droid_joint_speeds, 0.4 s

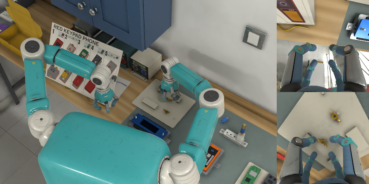R joints 92 26 -82 67 94 -81 -17, 546 -70 45, 0 -1 -100, 25 97 -1, 46, tips 0 -29 123, 30 0 124, 0 30 123, -30 0 123. L joints 103 60 -90 130 -81 74 36, 342 166 109, 0 0 -100, 61 -79 0, 45, tips 0 30 123, 29 0 123, 0 -29 123, -29 0 123. Torso joints 341. Base. Camera -496 -385 1426, 57 26 -78, 37 -93 -4

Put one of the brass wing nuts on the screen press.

[-0.06, -0.04, -0.03, -0.05, -0.04, 0.06, -0.04, 0.64, 0.000, 0.000, 0.000, 0.000, 0.000, 0.000, 0.000, 0.000, 0.000, 0.000, 0.000, 0.000, 0.00, 0.00, 0.00, 0.00, 0.00, 0.00, 0.00, 0.64, 0.000, 0.000, 0.000, 0.000, 0.000, 0.000, 0.000, 0.000, 0.000, 0.000, 0.000, 0.000, -0.001, 0.000, 0.000, 0.000]
